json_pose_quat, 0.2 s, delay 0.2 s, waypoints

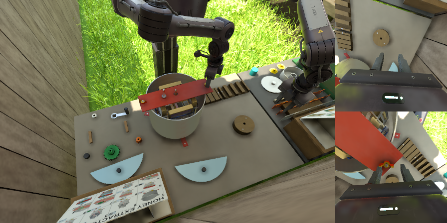R 342 101 283, 0 1 -100, -74 67 0, 51. L 604 317 324, -1 0 -100, 99 16 -1, 39. Base. Camera 841 -281 945, -50 15 -85, 31 95 -1
{"right": {"position": [0.342, 0.101, 0.283], "rotation": [0.004, -0.407, 0.913, 0.004], "gripper": 0.051}, "left": {"position": [0.604, 0.317, 0.324], "rotation": [0.002, -0.647, -0.762, 0.002], "gripper": 0.039}, "base": [0.000, 0.000, 0.000]}

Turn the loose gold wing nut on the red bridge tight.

{"right": {"rotation": [0.001, -0.405, 0.914, 0.000], "gripper": 0.052}, "left": {"position": [0.603, 0.315, 0.324], "rotation": [0.003, -0.647, -0.762, 0.001]}, "base": [0.000, 0.000, -0.001]}
